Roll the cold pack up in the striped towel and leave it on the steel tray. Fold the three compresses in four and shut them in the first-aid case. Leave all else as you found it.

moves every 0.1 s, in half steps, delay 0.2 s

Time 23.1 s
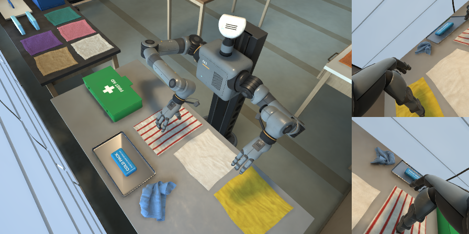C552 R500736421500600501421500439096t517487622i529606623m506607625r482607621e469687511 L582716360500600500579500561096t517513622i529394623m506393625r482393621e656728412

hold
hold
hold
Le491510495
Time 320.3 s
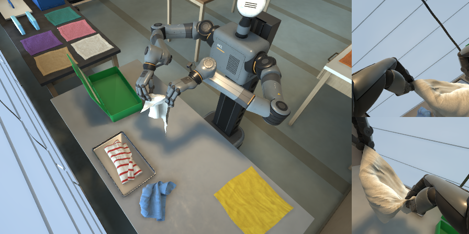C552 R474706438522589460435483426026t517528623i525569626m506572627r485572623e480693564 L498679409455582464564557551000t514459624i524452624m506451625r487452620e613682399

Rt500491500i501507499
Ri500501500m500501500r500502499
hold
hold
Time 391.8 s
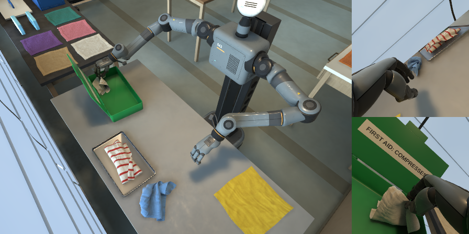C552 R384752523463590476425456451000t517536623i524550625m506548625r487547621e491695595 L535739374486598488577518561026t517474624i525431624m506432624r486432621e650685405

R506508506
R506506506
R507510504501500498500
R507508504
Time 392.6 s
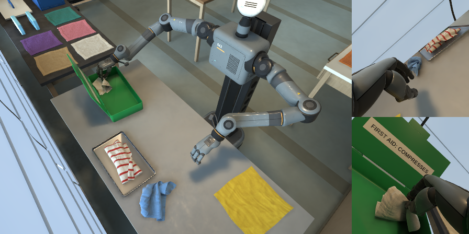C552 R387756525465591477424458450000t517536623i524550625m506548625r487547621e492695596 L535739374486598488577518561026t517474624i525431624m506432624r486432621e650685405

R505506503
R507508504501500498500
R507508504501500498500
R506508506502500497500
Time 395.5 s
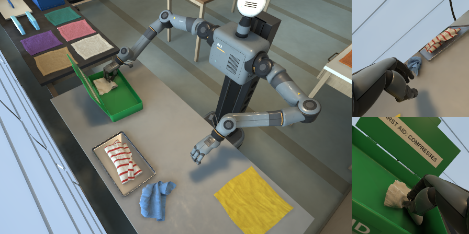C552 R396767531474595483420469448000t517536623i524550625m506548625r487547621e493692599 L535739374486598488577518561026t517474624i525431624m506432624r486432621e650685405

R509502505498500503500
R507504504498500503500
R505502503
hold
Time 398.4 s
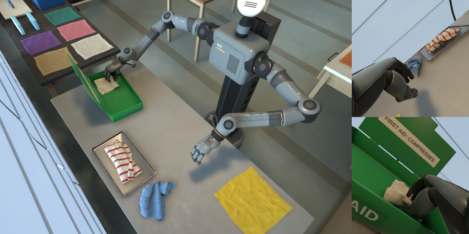C552 R399765533472594482421467449023t517527624i525566624m506566624r486567621e496692603 L535739374486598488577518561026t517474624i525431624m506432624r486432621e650685405

R506458501503500495500
R509456501
R506454501502500497500
R506458501503500495500
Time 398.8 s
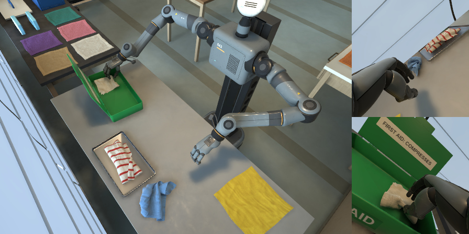C552 R401756533475596484420470448023t517527624i525566624m506566624r486567621e496680603 L535739374486598488577518561026t517474624i525431624m506432624r486432621e650685405

R507460500503500495500
R511464497
R513466494502500497500e507456492
R516470489503500495500e505462491
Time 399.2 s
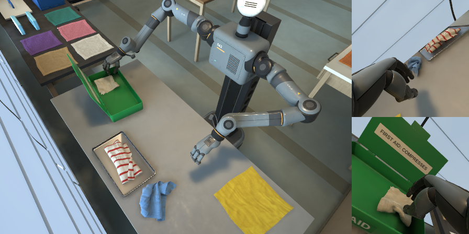C552 R402747533478596486419474447023t517527624i525566624m506566624r486567621e497669602 L535739374486598488577518561026t517474624i525431624m506432624r486432621e650685405

R518466481503500495500e508470498
R523470476503500495500
R525474473503500495500
R525474469502500497500
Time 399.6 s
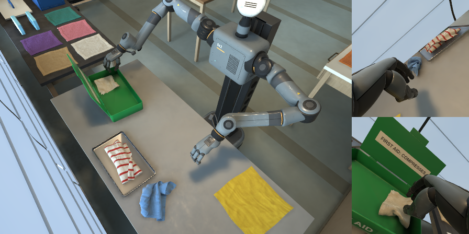C552 R406742530481597487418477447023t517527624i525566624m506566624r486567621e498663601 L535739374486598488577518561026t517474624i525431624m506432624r486432621e650685405

R524478468504500498500
R523480469504500498500
R521484473502500497500
R516488477
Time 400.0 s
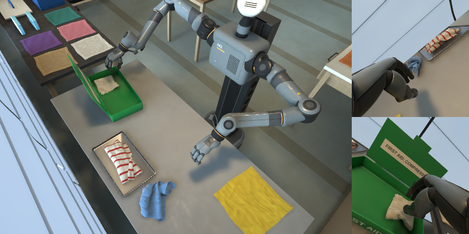C552 R412736523484598490418481447023t517527624i525566624m506566624r486567621e499662601 L535739374486598488577518561026t517474624i525431624m506432624r486432621e650685405

R510492483501500498500
R506496490
hold
hold
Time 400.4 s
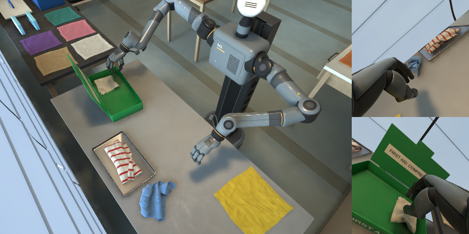C552 R414734519485598490417482447023t517527624i525566624m506566624r486567621e499661601 L535739374486598488577518561026t517474624i525431624m506432624r486432621e650685405

hold
R504498498498500499500t500494500i501506500m500506500r499506500 L500500500502498501500t500505499i500496500m500495500r500495500
R507496495t500491500i501509500m500509500r499509500 L499500497502496501500
R513492489497498498500 L497500494502494501500
R519488483494496494500 L493500491503490502500t500502500
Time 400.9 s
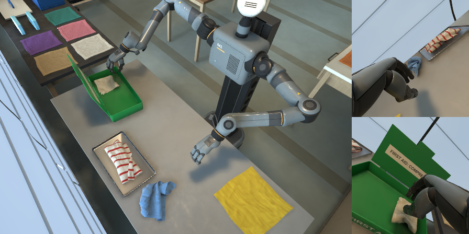C552 R415734518485598490417482447032t517523624i526571624m506571624r485571621e499661601 L535739374486598489576518562032t517478623i526429624m506429624r485428621e650685405

R526486476492496493500 L493500489505486503500
R532482470491494492500 L491500488507484504500
R536480466488494488500 L489502484507480504500
R540478463487494487500 L487504483507478504500
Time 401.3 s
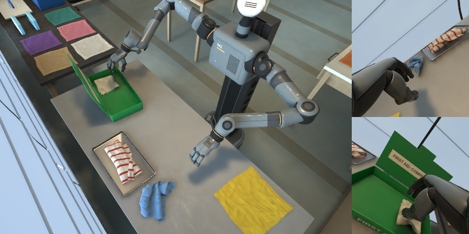C552 R420731513490598484418483445040t517519624i526575624m506575624r485575621e500661602 L533739372485598491569517570035t517480623i526428624m506427624r485427621e648688404

R541480462487492490500 L485504482509478505500
R540480463487492490500 L485504482509478505500
R542482464487494487500 L485504482509478505500
R540482463487494487500 L485504482507478504500
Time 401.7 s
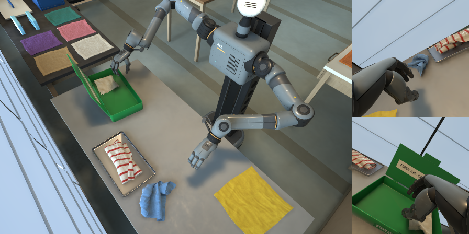C552 R430726505500597474420484442040t517519624i526575624m506575624r485575621e501660603 L530740368482598495556514581036t517480623i526428624m506427624r485427621e643692402

R540486463488492488500 L483506481507478504500
R539488465488492488500 L482508483509478505500
R537488464487492487500 L481508484509478505500
R536490466487494487500 L481506484509478505500
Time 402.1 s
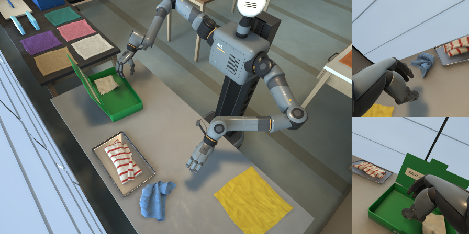C552 R439723497510593465422486440040t517519624i526575624m506575624r485575621e501660602 L526741364480598498541510590036t517480623i526428624m506427624r485427621e637696402

R536494466487494487500 L481506484506478506500
R535496467485494486500 L482508483506478506500
R535496467484494484500 L481512482503476506500
R535496467484494484500 L480512483503476506500
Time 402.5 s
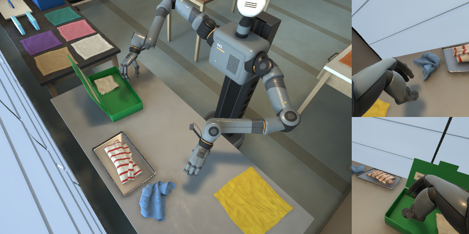C552 R446721490519588457423487438040t517519624i526575624m506575624r485575621e500660601 L523743361476597500527507596036t517480623i526428624m506427624r485427621e631701401

R535496467484492484500 L479516485503478506500
R535496467484492484500 L477518484503478506500e466514503
R534498469486494485500 L476520486502476508500e463514504
R534498469486494485500 L477520484502476508500
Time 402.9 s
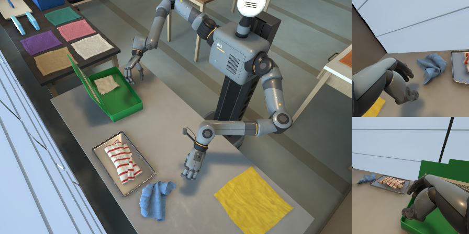C552 R454720482532580448425488435040t517519624i526575624m506575624r485575621e498659599 L518746358472596498510505599036t517480623i526427624m506427624r485427621e623705402

R532498470485494482500 L477524484503478506500
R532500470485494482500 L474522485503478506500
R530500473486494485500 L476522486503478506500
R526500476488494488500 L479520488501482505500
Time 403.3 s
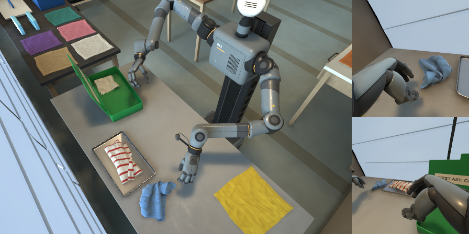C552 R462719475543569442426490433040t517519624i526575624m506575624r485575621e495660596 L513750354467594495492503600036t517480623i526427624m506427624r485427621e614708404

R520500482490496489500 L484516491501486505500
R517500487492498490500 L488512493502488504500
R512500491495498493500 L491508495501492503500
R507500495 L494506499499496502500
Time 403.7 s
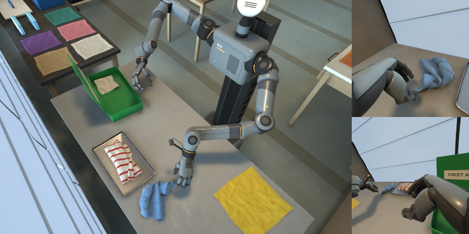C552 R467719470551559438427491432040t517519624i526575624m506575624r485575621e493663594 L509755351464593492479500598036t517480623i526427624m506427624r485427621e608711406

R504500498 L498504499
L500500500500498500500
L500500500
hold
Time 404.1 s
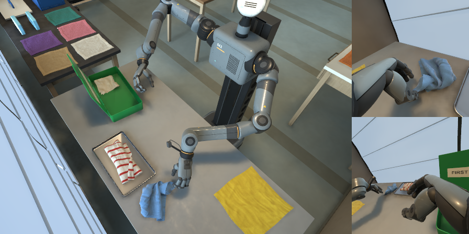C552 R468719469553557437428492431040t517519624i526575624m506575624r485575621e492664594 L507756351463593491476500597036t517480623i526427624m506427624r485427621e606711406

hold
L498504499
L498508499
L496510500
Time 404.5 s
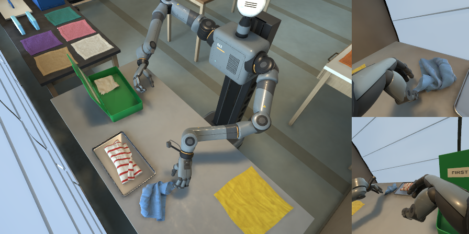C552 R468719469553557437428492431040t517519624i526575624m506575624r485575621e492664594 L507756351464593491476500597036t517480623i526427624m506427624r485427621e606712406

L496510500
L496508500
L496510500
L497510498
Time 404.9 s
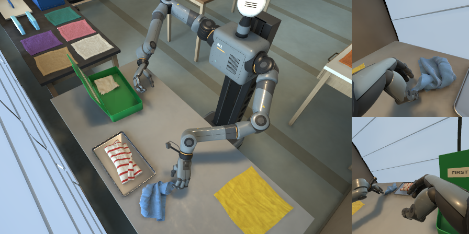C552 R468719469553557437428492431040t517519624i526575624m506575624r485575621e492664594 L506758351464593491476500597036t517480623i526427624m506427624r485427621e605712407

L497510498
L496510500
L496510500
L497510498
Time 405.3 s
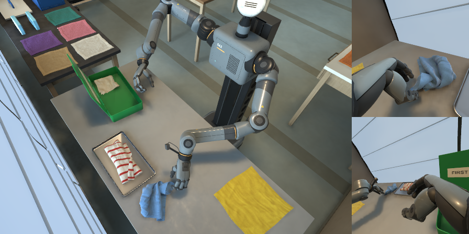C552 R468719469553557437428492431040t517519624i526575624m506575624r485575621e492664594 L505760350464593491476500597036t517480623i526427624m506427624r485427621e603713408

L496510500
L496510500
L497510498
L497510498
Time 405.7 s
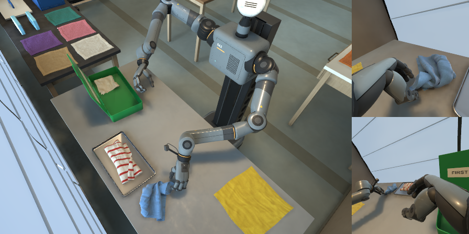C552 R468719469553557437428492431040t517519624i526575624m506575624r485575621e492664594 L504763350464593491476500597036t517480623i526427624m506427624r485427621e602714408

L496510500500502500500
L494510499
L496510500
L496508500
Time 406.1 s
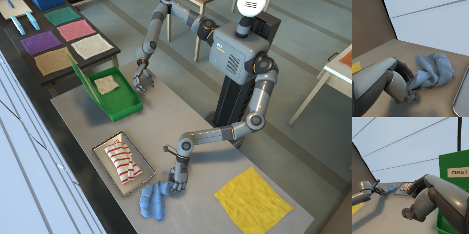C552 R468719469553557437428492431040t517519624i526575624m506575624r485575621e492664594 L503765350464593491477500597036t517480623i526427624m506427624r485427621e601715409

L497510498
L497510498
L496510500
L496508500
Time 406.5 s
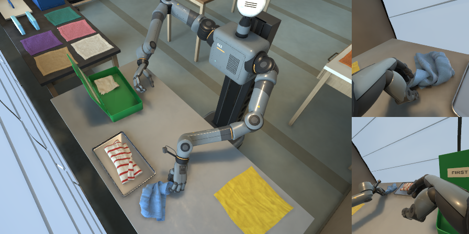C552 R468719469553557437428492431040t517519624i526575624m506575624r485575621e492664594 L502767350464593491477500597036t517480623i526427624m506427624r485427621e599715410

hold
hold
hold
Lt500495500i500504500m500504500r500505500
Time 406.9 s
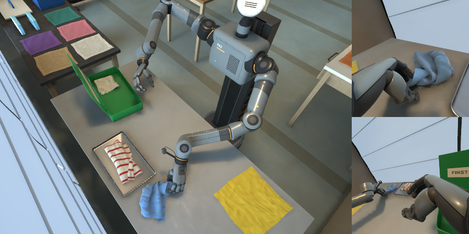C552 R468719469553557437428492431040t517519624i526575624m506575624r485575621e492664594 L502768349464593491477500597036t517480623i526428624m506427624r485427621e598716411

hold
Lt500495500m500504500
Lt500496500i500504500m500504500r500504500
Lt500497500m500504500r500504500
Lt500497500i500504500m500504500r500504500
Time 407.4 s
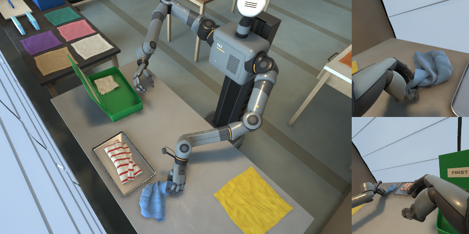C552 R468719469553557437428492431040t517519624i526575624m506575624r485575621e492664594 L502769349464593491477500597025t517474623i525432624m506432624r486432621e598716411

Lt500497500i500504500m500504500r500504500
Lt500496500i500504500m500504500r500504500
Lt500496500i500504500m500504500r500504500
Lt500496500i500504500m500505500r500504500
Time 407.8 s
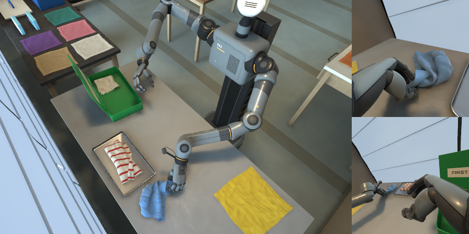C552 R468719469553557437428492431040t517519624i526575624m506575624r485575621e492664594 L502769349464593491477500597016t517470623i525437624m506438624r486438621e598716411

Lt500496500i500504500m500505500r500505500
Lt500496500i500504500m500505500r500505500
Lt500496500i500504500m500505500r500505500
Lt500496500i500504500m500505500r500505500
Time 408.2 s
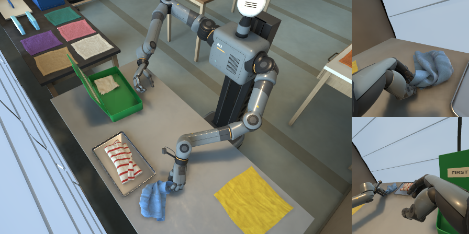C552 R468719469553557437428492431040t517519624i526575624m506575624r485575621e492664594 L502769349464593491477500597007t517466623i525441624m506443624r487443621e598716411

Lt500496500i500504500m500505500r500505500
Lt500496500i500505500m500505500r500505500
Lt500496500i500505500m500505500r500505500
Lt500495500i499505500m500504500
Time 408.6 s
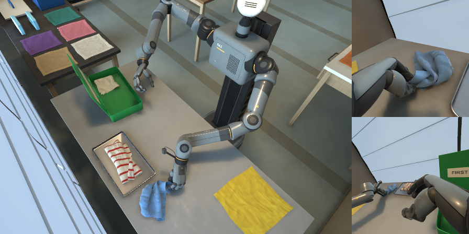C552 R468719469553557437428492431040t517519624i526575624m506575624r485575621e492664594 L502769349464593491477500597000t517462624i524446625m506449625r487449621e598716411

Lt500494500i499506499
Lt500492497m500503498
Lt502477491i499514495m500508496
Lt505463482i498522490m500512493
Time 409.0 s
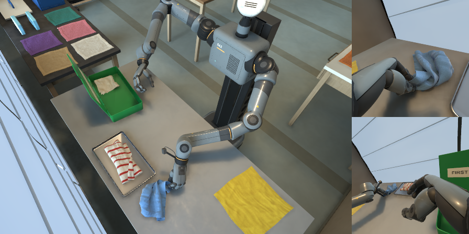C552 R468719469553557437428492431040t517519624i526575624m506575624r485575621e492664594 L502768349464593491477500597000t516462625i524448625m506450626r487452621e598716411

Lt507458477i498525487m500514492
Lt507460478i498524488
hold
hold
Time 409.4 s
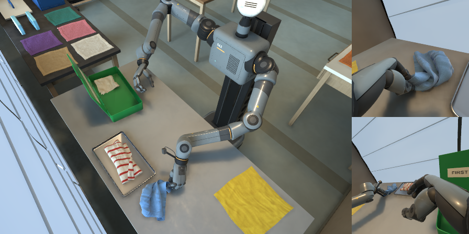C552 R468719469553557437428492431040t517519624i526575624m506575624r485575621e492664594 L502769349464593491477500597000t515458624i524451625m506451625r487452621e598716411

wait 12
L500496500
L501492498
L502482497499502497500e502486492
L504474498498504496500
L504466498498506496500
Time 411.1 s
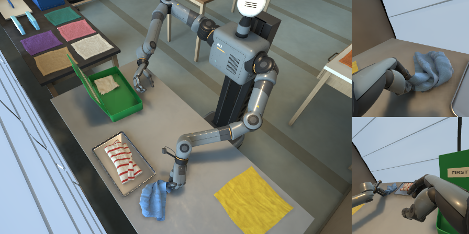C552 R468719469553557437428492431040t517519624i526575624m506575624r485575621e492664594 L502766349465593491478501598000t515458624i524451625m506451625r487452621e599714410

L504460498497506494500
L504450498497508494500
L504442498495508493500
L506434497493510491500
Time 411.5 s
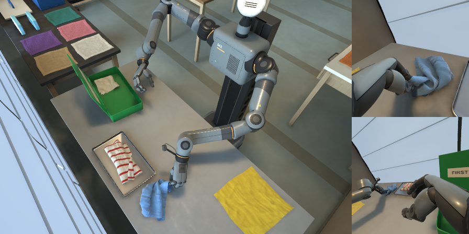C552 R468719469553557437428492431040t517519624i526575624m506575624r485575621e492664594 L503758349467594491482504598000t514458624i524451625m506450625r487452621e600711408

L505428499494512490500e512462484
L507424500494514490500
L508422502492516490500
L508422507488520493500
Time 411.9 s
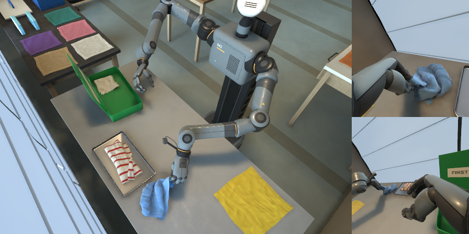C552 R468719469553557437428492431040t517519624i526575624m506575624r485575621e492664594 L504743348473596489491509599000t514458624i524451625m506450625r487452621e603704404

L507420511487524495500
L508420514485526494500
L508418514484526495500e535464488
L508420518486526496500
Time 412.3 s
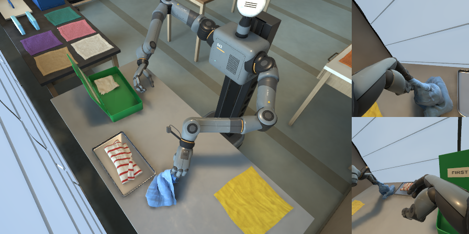C552 R468719469553557437428492431040t517519624i526575624m506575624r485575621e492664594 L506723350476595483511520597000t514458623i524451624m506450625r487452621e609698401

L507422520487528495500
L506426522485528494500
L506432525484526495500
L505440526486526496500
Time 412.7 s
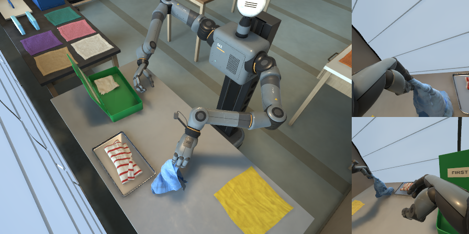C552 R468719469553557437428492431040t517519624i526575624m506575624r485575621e492664594 L507707355475594477532530590000t513458623i524452624m506450626r487452621e615691399

L506448525486528496500
L508456526488528497500e532476498
L508464526490528501500e538478499
L507466527494528503500
